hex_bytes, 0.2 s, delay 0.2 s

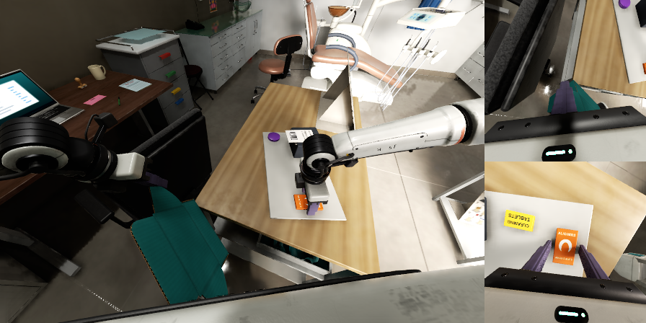R 226 508 254, 23 97 3, -4 4 -100, 71. L -230 394 250, 21 92 34, 98 -21 -5, 0. Base. Head -7 50. Camera 1333, 0 76 65, 100 0 0

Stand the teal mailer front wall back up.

8327F57308018017F1719800800800800800800FFF800800800800800
